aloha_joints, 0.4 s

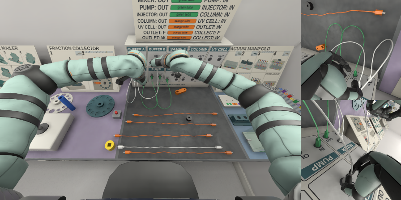R joints 74 41 -57 90 51 -44 -34, 657 -36 1078, 94 -6 -33, 0 98 -19, 0, tips 16 30 88, 16 48 90, 5 38 53. L joints 86 41 -70 103 85 -99 -9, 543 80 1034, 71 49 -50, 0 71 70, 13, tips 14 -21 90, 15 -58 91, 6 -37 62. Torso joints 269. Base. Head 0 46. Camera 116 0 1390, 62 0 -78, 0 -100 0
[1.509, 0.724, -1.228, 1.800, 1.491, -1.720, -0.162, 0.17, 0.014, -0.021, 0.090, 0.015, -0.058, 0.091, 0.006, -0.037, 0.062, 1.285, 0.714, -1.000, 1.568, 0.895, -0.774, -0.595, 0.00, 0.016, 0.030, 0.088, 0.016, 0.048, 0.090, 0.005, 0.038, 0.053, 0.269, 0.000, 0.000, 0.000, 0.001, 0.802]

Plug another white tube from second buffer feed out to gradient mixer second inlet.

[1.506, 0.720, -1.226, 1.786, 1.489, -1.713, -0.175, 0.17, 0.013, -0.022, 0.090, 0.015, -0.058, 0.091, 0.006, -0.037, 0.062, 1.304, 0.698, -1.016, 1.495, 0.921, -0.730, -0.648, 0.00, 0.016, 0.042, 0.084, 0.018, 0.037, 0.085, 0.005, 0.038, 0.053, 0.268, 0.000, 0.000, 0.000, 0.001, 0.802]
